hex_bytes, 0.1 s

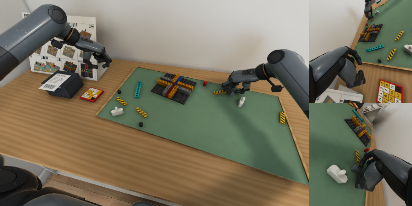R 373 439 488, 6 98 18, -89 -4 46, 11, tips 17 27 107, 26 65 109, 6 44 75, -13 40 66. L -239 333 523, 0 100 1, -91 0 -41, 7, tips 17 -30 107, 25 -63 109, 6 -44 75, -13 -40 67. Base. Camera 457, 0 73 68, 100 0 0

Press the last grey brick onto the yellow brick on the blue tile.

7FD80B804800800800E2A800800800800800800800800800800800800800800800800800800ECB800800800800800800800800800800800800800800800
